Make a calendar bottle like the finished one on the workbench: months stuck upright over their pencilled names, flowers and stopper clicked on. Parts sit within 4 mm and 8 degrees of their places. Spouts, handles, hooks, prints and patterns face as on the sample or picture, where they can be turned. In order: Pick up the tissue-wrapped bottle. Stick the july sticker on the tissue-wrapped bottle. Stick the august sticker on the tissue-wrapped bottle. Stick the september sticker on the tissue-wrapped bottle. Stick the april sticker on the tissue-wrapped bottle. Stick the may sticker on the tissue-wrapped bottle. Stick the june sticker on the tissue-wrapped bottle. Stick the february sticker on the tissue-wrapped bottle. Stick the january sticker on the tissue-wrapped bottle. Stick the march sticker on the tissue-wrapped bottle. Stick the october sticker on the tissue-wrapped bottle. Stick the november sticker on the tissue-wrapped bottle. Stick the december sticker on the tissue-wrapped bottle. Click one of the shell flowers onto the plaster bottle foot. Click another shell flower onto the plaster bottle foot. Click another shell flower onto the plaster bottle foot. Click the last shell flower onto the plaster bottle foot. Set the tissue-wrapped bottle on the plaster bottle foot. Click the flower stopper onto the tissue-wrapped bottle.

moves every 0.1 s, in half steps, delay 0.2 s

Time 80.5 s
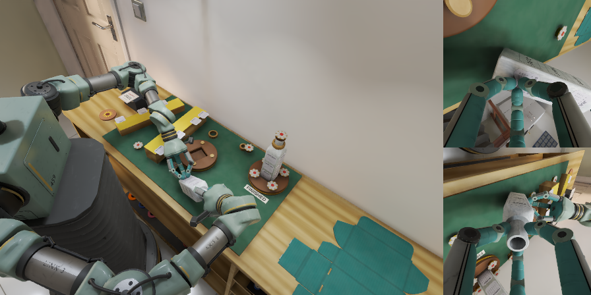C549 R494677355462570561496433574023t500481646i516511646m483511646e462635273 L472703391536571440590457502005t500510645i508495645m490494645e412653485

Rt502519490 Lm501500500
Rt502519490 L497496501500498500500i499501499
Rt502519490 L501498496496492507500i500501500
Rt502519490 L501500491494486513500t500501500i501500500m499500500
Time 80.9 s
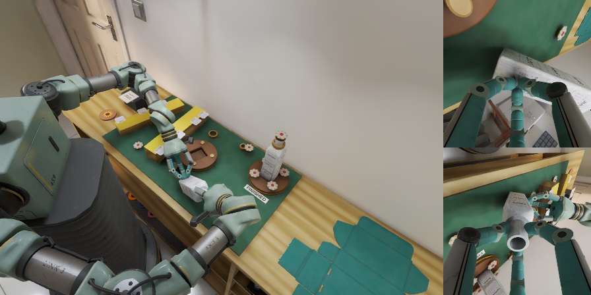C549 R494677355462569561496433574023t500481646i516511646m483511646e462635273 L472703391536571440590457502005t500510646i508495645m490494645e412653485

Rt502519490 L499506494494486513500t500503500i502499500m498499500
Rt502519490 L493514503t500504500i503498500m496498500
Rt502519490 L488522514t500505500i504497500m496497500
Rt502519490 L484524523500500500500t500511501i509494501m493496501
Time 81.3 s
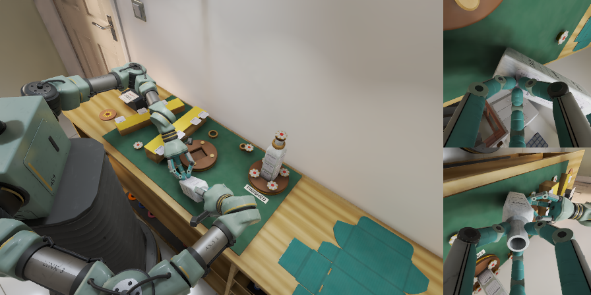C549 R494677354462570561496433574023t500481646i516511646m483511646e462635273 L473704391535572440592463510008t500512645i510495645m488494645e413654484

Rt502519490 L482514527497500498500t500512501
Rt502519490 L480500530492500494500
Rt502519490 L478486533488500492500t500502501m498499501
Rt502519490 L477480535485500490500t500499500
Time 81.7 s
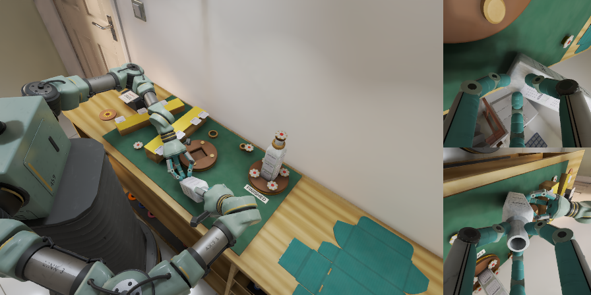C549 R494677354462570561496433574023t500481646i516511646m483511646e462635273 L470708395536570439592462511028t500524646i518489646m482490646e407656488

Rt502519490 L483480525488500492500t500498500i501500500m499499501
Rt502519490
Rt502519490
Rt502519490
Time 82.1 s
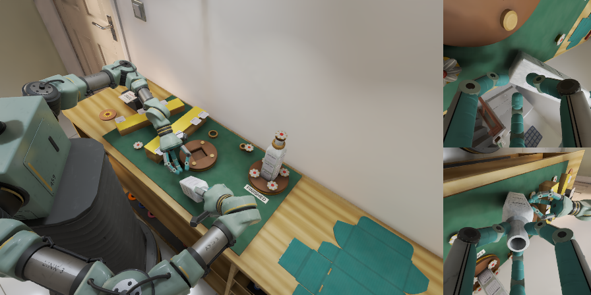C549 R494677354462570561496433574023t500481646i516511646m483511646e462635273 L467705400539564434590459514029t500523646i520489646m481489647e399655492

Rt502519490
Rt502519490 L496494499t500504500i504498500m496498500
Rt502519490 L492468504503500502500t500513500i511493500m489494500
R493494503498500499500t502519490 L487440516507500504500t500520500i518490500m482490500e501458510
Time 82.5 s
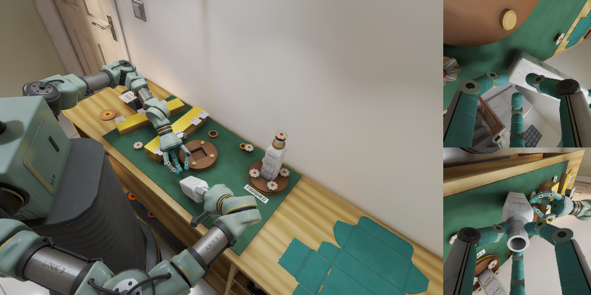C549 R494677354462570561496433574023t500481646i516511646m483511646e462635273 L467705400539564434590459514031t500524646i520488646m480488647e399655492

R485480519490500493500t502519490 L474428543513498509500t500524500i522487500m478487500e483436522
R472464539478500486500t502519490 L453436570517496514500t500523500i521488500m479487500
R460452560467498481500t502519490 L439456594520496516500
R452450571462500477500t502519490 L433472604520498516500
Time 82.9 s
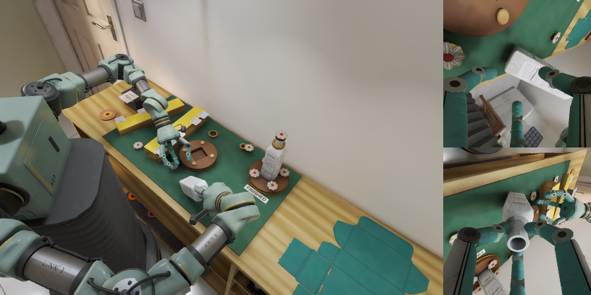C549 R493675357465574557494437578023t500481646i516511646m483511646e462631274 L463695407537570439592463512084t500551647i543475647m457475647e396646496

R449452576461500476500t502519490 L430484607519498515500
R448458578462500474500t502519490 L433490607517498514500
R448466578461500476500t502519490 L432494606518496512500
R448472578461500476500t502519490 L434496605518496512500
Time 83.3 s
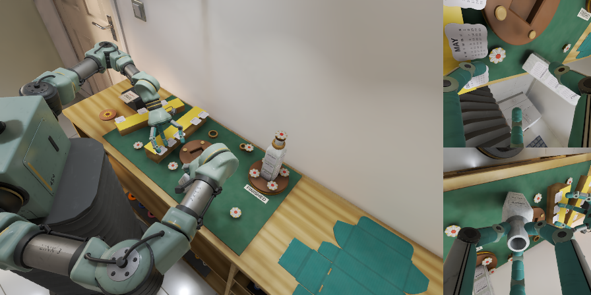C549 R485667370477590538486459590023t500481646i516511646m483511646e464617286 L451691426531580448595470510099t500558647i550471647m450471647e380639502

R448478578461500476500t502519490 L432498606518496512500
R446484577462500474500t502519490 L433498607517498514500
R449488572465500477500t502519490 L432500606518498512500
R456492562470496480500t502519490i476486484 L433502604518498512500
